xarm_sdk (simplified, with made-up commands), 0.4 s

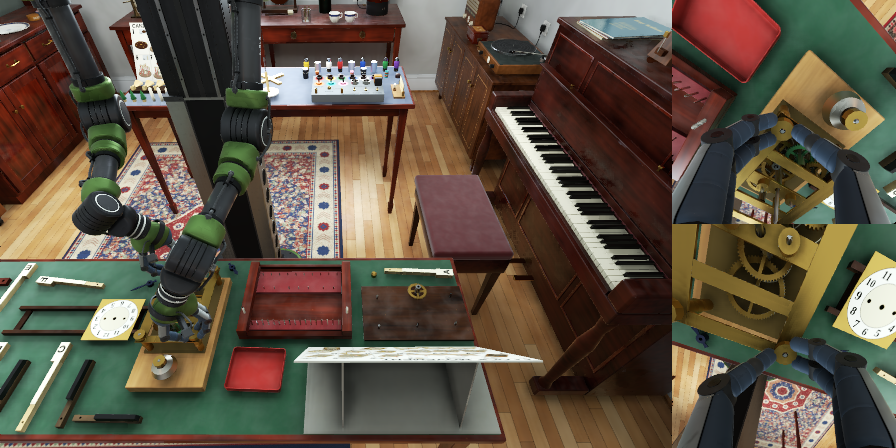R 389 -53 906, 2 0 -100, 46 -89 1, 15, tips 0 -17 145, 12 15 146, -12 15 146. L 583 67 907, -1 1 -100, 53 -85 -2, 15, tips 0 17 145, 12 -16 146, -12 -15 146. Base. Camera 980 401 1655, -71 0 -71, 1 100 -1
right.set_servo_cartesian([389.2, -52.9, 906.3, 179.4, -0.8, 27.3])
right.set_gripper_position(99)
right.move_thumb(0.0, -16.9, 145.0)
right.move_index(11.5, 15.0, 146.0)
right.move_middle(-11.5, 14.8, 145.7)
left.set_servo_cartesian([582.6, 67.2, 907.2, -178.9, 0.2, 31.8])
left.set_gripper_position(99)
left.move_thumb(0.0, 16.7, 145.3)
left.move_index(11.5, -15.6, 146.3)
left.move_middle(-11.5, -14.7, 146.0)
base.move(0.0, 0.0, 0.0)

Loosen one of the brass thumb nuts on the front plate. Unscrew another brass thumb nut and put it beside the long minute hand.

right.set_servo_cartesian([388.1, -53.1, 906.0, 180.1, -0.4, 56.3])
right.set_gripper_position(2)
right.move_thumb(0.0, -6.6, 141.9)
right.move_index(11.5, 8.2, 144.1)
right.move_middle(-11.5, 9.0, 143.8)
left.set_servo_cartesian([583.3, 67.9, 906.8, -179.7, -0.3, 61.4])
left.set_gripper_position(2)
left.move_thumb(0.0, 5.7, 141.2)
left.move_index(11.5, -8.5, 144.3)
left.move_middle(-11.5, -7.7, 144.0)
base.move(0.0, 0.2, 0.0)
